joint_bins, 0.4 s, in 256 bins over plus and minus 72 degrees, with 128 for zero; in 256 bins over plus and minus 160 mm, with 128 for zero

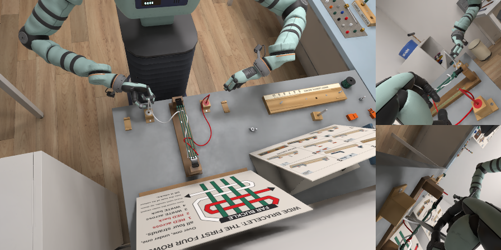R joints 7 51 -30 130 67 -16 -99, 419 -110 882, 93 30 -20, -30 95 5, 0, tips 14 31 90, 16 43 92, 6 37 53. L joints 34 69 -23 118 123 -64 -22, 433 180 937, 8 -28 -96, -22 93 -29, 7, tips 14 -26 90, 15 -54 92, 5 -37 63. Torso joints 215. Base. Camera 790 -152 1596, -35 20 -91, 25 96 12

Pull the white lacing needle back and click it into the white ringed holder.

149 151 131 128 166 108 145 1 128 128 128 128 128 128 128 128 128 172 105 89 127 98 99 169 22 128 128 128 128 128 128 128 128 128 129 128 128 128
